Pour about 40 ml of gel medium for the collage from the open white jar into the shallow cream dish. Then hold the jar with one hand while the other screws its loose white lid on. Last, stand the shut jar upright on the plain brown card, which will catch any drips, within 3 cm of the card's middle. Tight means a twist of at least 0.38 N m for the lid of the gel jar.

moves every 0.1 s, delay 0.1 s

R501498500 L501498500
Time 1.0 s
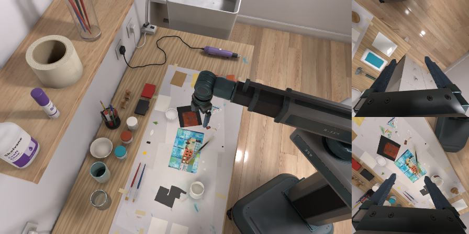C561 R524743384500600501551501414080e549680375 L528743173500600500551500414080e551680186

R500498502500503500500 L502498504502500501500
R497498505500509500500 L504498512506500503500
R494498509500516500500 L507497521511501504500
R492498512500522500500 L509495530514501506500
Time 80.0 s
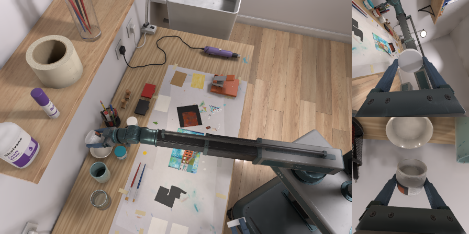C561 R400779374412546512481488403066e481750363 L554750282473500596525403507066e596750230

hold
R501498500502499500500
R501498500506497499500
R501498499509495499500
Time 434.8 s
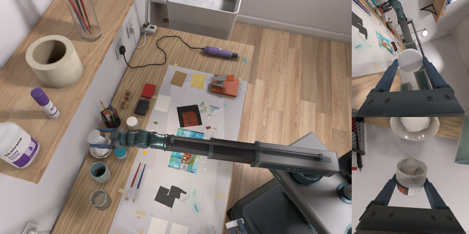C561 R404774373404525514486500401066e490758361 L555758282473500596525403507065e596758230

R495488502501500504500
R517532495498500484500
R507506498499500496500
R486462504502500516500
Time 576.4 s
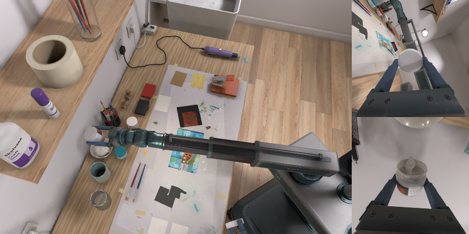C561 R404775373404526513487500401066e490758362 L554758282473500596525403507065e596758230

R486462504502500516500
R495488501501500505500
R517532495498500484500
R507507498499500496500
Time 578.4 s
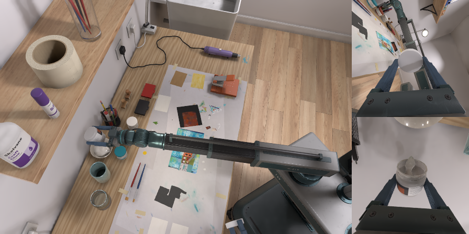C561 R404775373404526513487500401066e490758362 L554758282473500596525403507065e596758230

R486462504502500517500
R495488502501500505500
R517532496498500484500
R507507498499500496500
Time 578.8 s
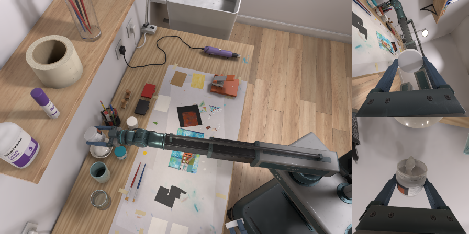C561 R405775373404526513487500401066e490758362 L554758282473500596525403507065e596758230

R486463504502500516500
R495488502501500505500
R517532496498500484500
R507506498500500496500
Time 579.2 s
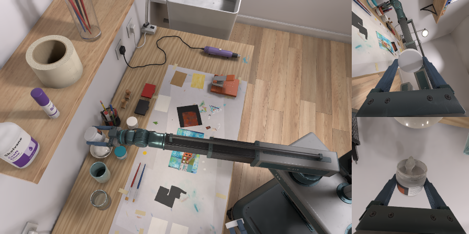C561 R405775373404526513487500401066e490758362 L554758282473500596525403507065e596758230

R486462504502500517500
R495488501501500505500
R516532496498500484500
R507507498499500496500
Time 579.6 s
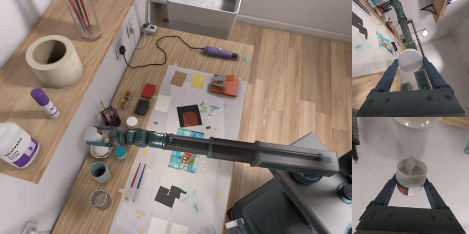C561 R404775373404526513487500401066e490758362 L554758282473500596525403507065e596758230

R486463504502500516500
R495488502501500505500
R516532496498500484500
R507506498499500496500
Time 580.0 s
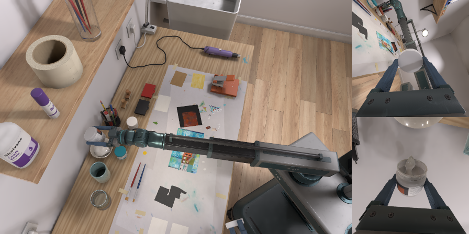C561 R404775373404526513487500401066e490758362 L554758282473500596525403507065e596758230

R486462504502501517500
R496488502501500505500
R517532495498500484500
R507507498500500496500
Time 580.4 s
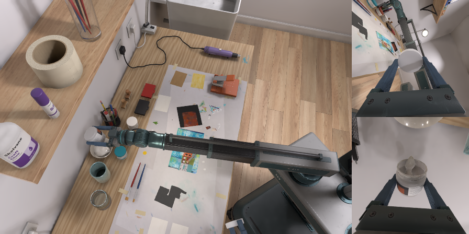C561 R405775373404526513487500401066e490758362 L554758282473500596525403507065e596758230

R485462504502500516500
R495488502500500505500
R517532496498500484500
R507506498500500496500
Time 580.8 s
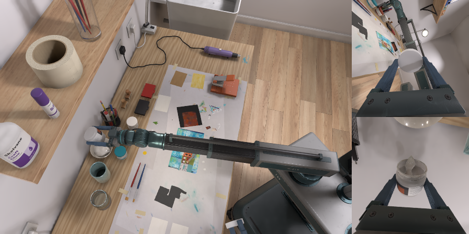C561 R404775373404526513487500401066e490758362 L554758282473500596525403507065e596758230

R486462504502500516500
R495488502500500505500
R517532496498500484500
R507507498500500496500
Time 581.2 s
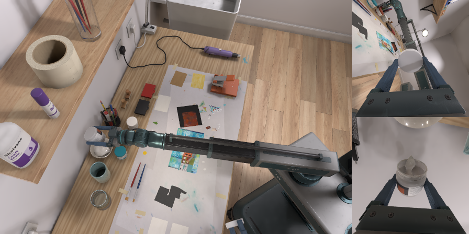C561 R404775373404526513487499401066e490758362 L554758282473500596525403507065e596758230

R485460504503500517500
R488476504501500510500
R506517499499500491500
R512525497498500487500
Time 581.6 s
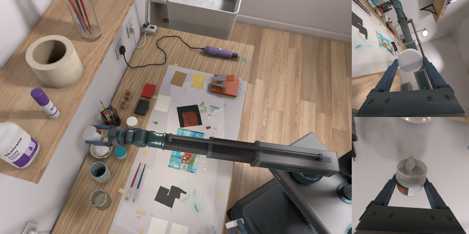C561 R402771374403520513487500401066e488758362 L554758282473500596525403507065e596758230

hold
hold
R501498500
hold
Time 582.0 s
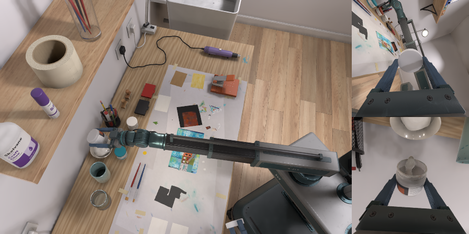C561 R403775374404526513487500401066e489758362 L554758282473500596525403507065e596758230

hold
hold
hold
hold
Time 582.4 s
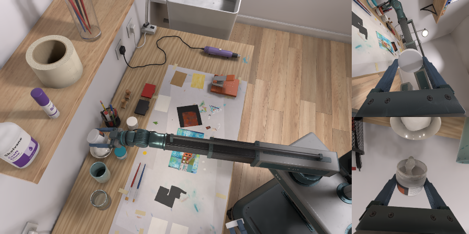C561 R403775374404526513487500401066e489758362 L554758282473500596525403507065e596758230

hold
R493474502502500511500
R488460503503500518500
R504498499500500500500
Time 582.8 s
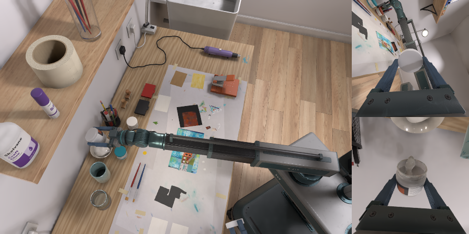C561 R401767374402514513487500401066e488758362 L554758282473500596525403507065e596758230

R521539494497500481500
R508509498499500495500
R486463504502500516500
R495488502501500505500
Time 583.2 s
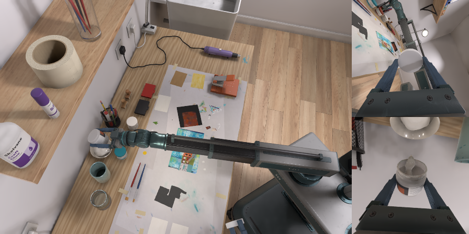C561 R402769374402517513487499401066e488758362 L554758282473500596525403507065e596758230

R517532496498500484500
R508507498499500496500
R486462504502500517500
R495488501501500505500
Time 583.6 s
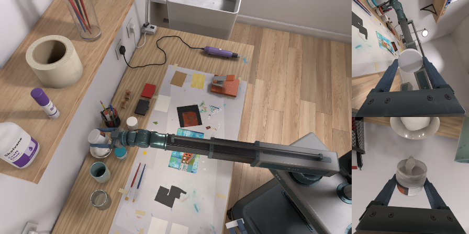C561 R402769374402517513487499401066e489758362 L554758282473500596525403507065e596758230

R517532496498500484500
R507507498500500496500
R486463504502500516500
R495488502501500505500
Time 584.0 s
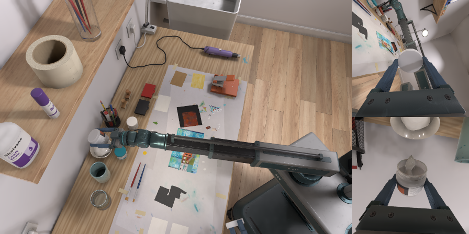C561 R402769374402517513487500401066e489758362 L554758282473500596525403507065e596758230

R517532496498500484500
R507507498499500496500
R486462504502501517500
R495488502501500505500
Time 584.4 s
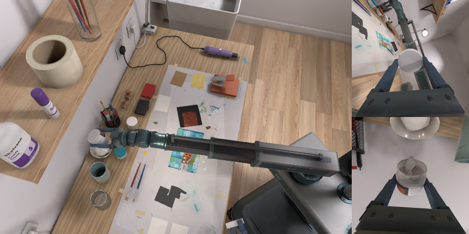C561 R402769374402517513486499401066e489758362 L554758282473500596525403507065e596758230

R517532495498500484500
R507507498499500496500
R486462504502500517500
R495488502501500505500
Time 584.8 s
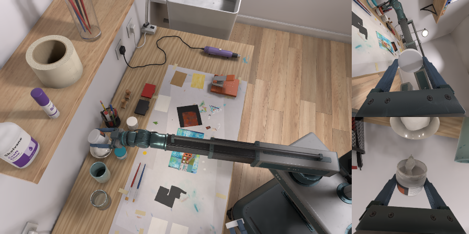C561 R402769374402517513487499401066e489758362 L554758282473500596525403507065e596758230

R517532496498500484500
R507507498500500496500
R486462504502500516500
R495488502500500505500
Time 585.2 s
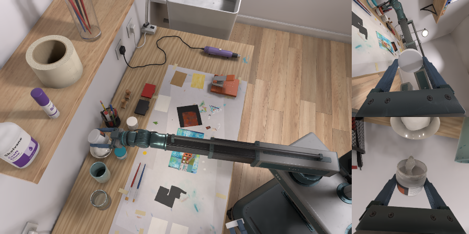C561 R402769374402517513487500401066e489758362 L554758282473500596525403507065e596758230

R517532496498500484500
R507507498500500496500
R486462504502500516500
R495488502500500505500
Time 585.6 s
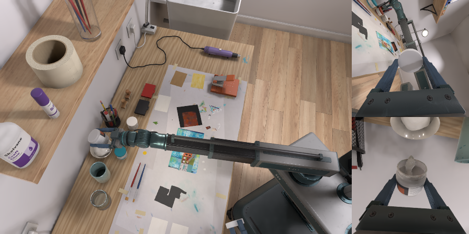C561 R402769374402517513487500401066e489758362 L554758282473500596525403507065e596758230

R517532496498500484500
R507506498500500496500
R486462504502500517500
R495488502501500505500
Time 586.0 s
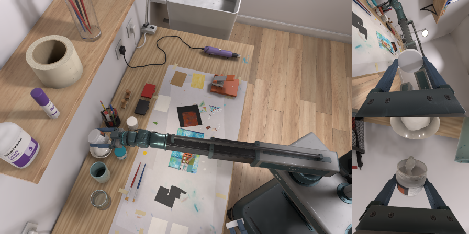C561 R402769374402517513487499401066e489758362 L554758282473500596525403507065e596758230

R517532496498500484500
R507507498499500496500
R486463504502500516500
R495488502501500505500
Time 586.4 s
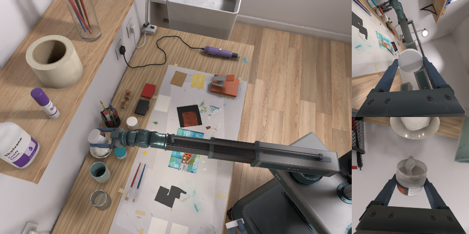C561 R402769374402517513487499401066e489758362 L554758282473500596525403507065e596758230

R517532496498500484500
R507506498499500496500
R486462504502501517500
R495488501501500505500
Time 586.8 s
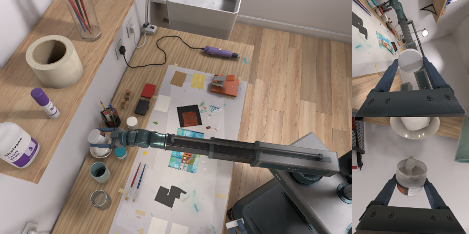C561 R402769374402517513486499401066e489758362 L554758282473500596525403507065e596758230

R516532495498500484500
R507507498500500496500
R486463504502500516500
R495488502501500505500
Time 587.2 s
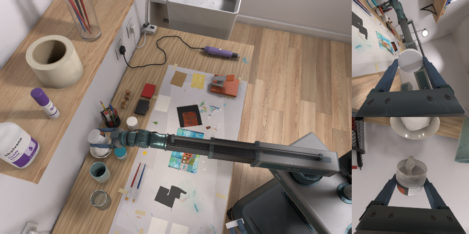C561 R402769374402517513487500401066e489758362 L554758282473500596525403507065e596758230

R516532496498500484500
R507506498499500496500
R486462504502500517500
R495488502501500505500
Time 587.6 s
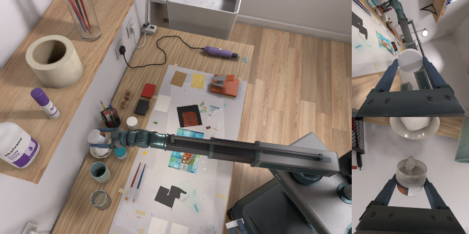C561 R402769374402517513487499401066e489758362 L554758282473500596525403507065e596758230

R517532496498500484500
R507507498499500496500
R486462504502500516500
R495488502501500505500
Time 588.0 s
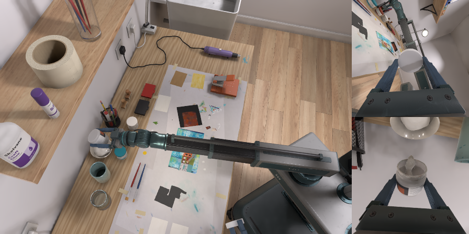C561 R402769374402517513487499401066e489758362 L554758282473500596525403507065e596758230

R517532496498500484500
R507507498499500496500
R485460504502500517500
R488476504502500510500
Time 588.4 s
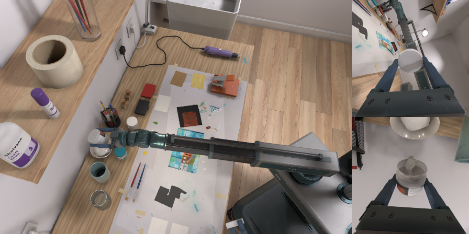C561 R402769374402516513487499401066e488758362 L554758282473500596525403507065e596758230

R506516499499500491500
R512525497498500487500
R507511498
hold
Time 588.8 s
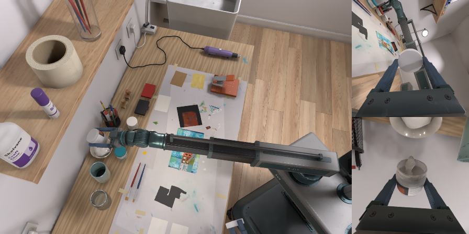C561 R404775374404526513487499401066e489758362 L554758282473500596525403507065e596758230

hold
hold
hold
hold
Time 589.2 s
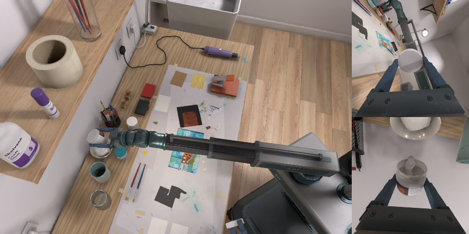C561 R404775374404526513487499401066e489758362 L554758282473500596525403507065e596758230

hold
R492474502502500511500
R488460503503500518500
R504498499500500500500
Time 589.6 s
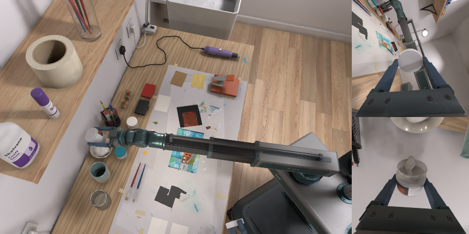C561 R401767374402514513487500401066e488758362 L554758282473500596525403507065e596758230

R522539495497500481500
R508509498499500495500
R486463504502500516500
R495488501501500505500
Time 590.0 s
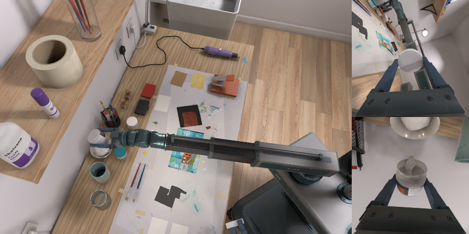C561 R402769374402517513487499401066e488758362 L554758282473500596525403507065e596758230

R517532496498500484500
R507507498500500496500
R486463504502500516500
R495488502500500505500
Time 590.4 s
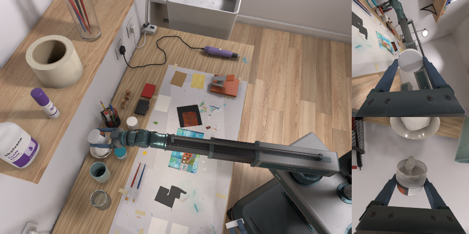C561 R402769374402517513487500401066e488758362 L554758282473500596525403507065e596758230

R517532496498500484500
R507506498500500496500
R486462504502501517500
R495488502500500505500
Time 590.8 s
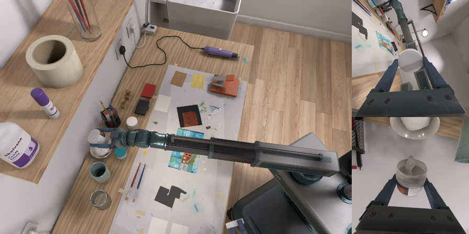C561 R402769374402517513486499401066e488758362 L554758282473500596525403507065e596758230

R517532495498500484500
R507507498500500496500
R486462504502500516500
R495488502501500505500
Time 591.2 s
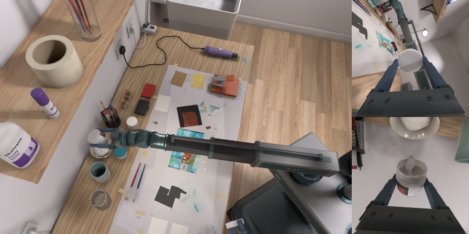C561 R402769374402517513487499401066e488758362 L554758282473500596525403507065e596758230

R517532496498500484500
R507507498499500496500
R486462504502500517500
R495488502501500505500
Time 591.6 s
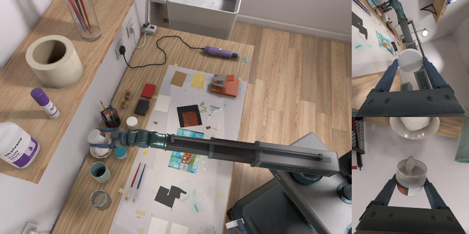C561 R402769374402517513487499401066e489758362 L554758282473500596525403507065e596758230

R517532496498500484500
R507507498499500496500
R486462504502500516500
R495488502501500505500
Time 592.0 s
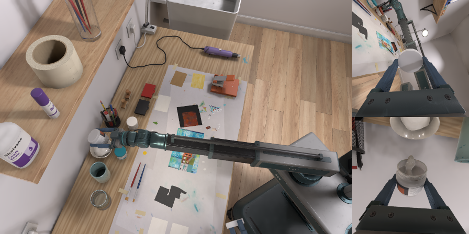C561 R402769374402517513487499401066e489758362 L554758282473500596525403507065e596758230

R517532496498500484500
R507507498500500496500
R486462504502500516500
R495488501501500505500
